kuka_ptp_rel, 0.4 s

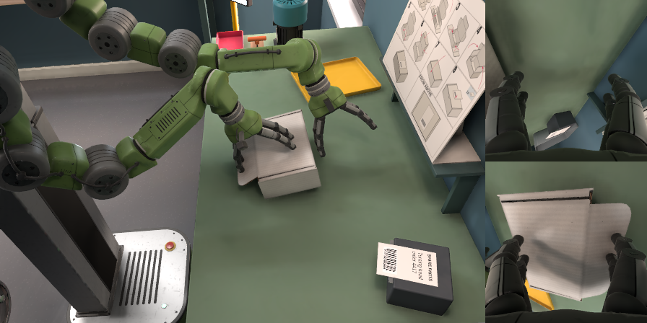R joints -25 -7 43 84 28 -116 -121, 552 -31 914, 46 1 -89, -89 -1 -46, 126, tips 19 -74 147, 18 77 145, -18 76 145, -18 -74 147. L joints -11 44 16 37 35 -79 -143, 769 7 910, 45 -30 -84, 89 16 42, 126, tips 18 73 147, 18 -74 147, -18 -74 147, -18 74 147. Torso joints 712. Base. Camera 518 -753 1633, -3 70 -72, 100 -4 -8

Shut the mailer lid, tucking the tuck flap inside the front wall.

R: PTP_REL {A1 0.09, A2 -0.40, A3 -2.74, A4 -0.54, A5 -2.60, A6 5.20, A7 -2.03}
R: SET_index({index_x 0.0, index_y -2.5, index_z 0.8})
R: SET_middle({middle_x 0.0, middle_y -1.1, middle_z 0.8})
